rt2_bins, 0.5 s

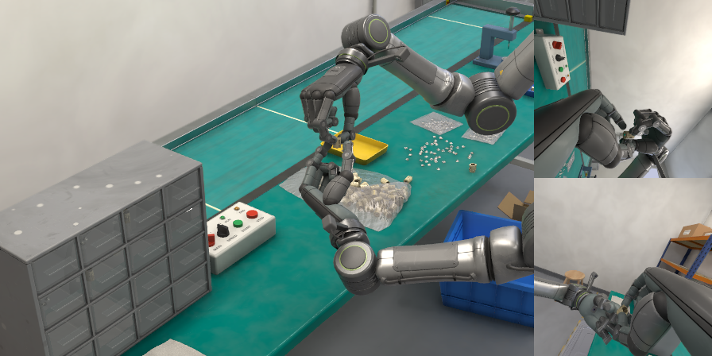R 657 -108 323, 5 46 -89, 68 64 37, 2, tips 21 40 128, 22 67 130, 8 53 75, -12 52 66, -26 49 61. L 654 -106 319, -33 -69 64, -74 62 28, 15, tips 18 -32 148, 18 -79 149, 7 -52 88, -12 -48 78, -25 -47 70. Camera 778 1273 1050, 0 -87 -50, -100 1 -3

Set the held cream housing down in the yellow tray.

0 127 121 142 128 128 128 254 128 128 128 128 128 128 128 128 128 128 128 128 128 128 128 128 128 128 128 128 128 221 128 128 128 128 128 128 128 128 128 128 128 128 128 128 129
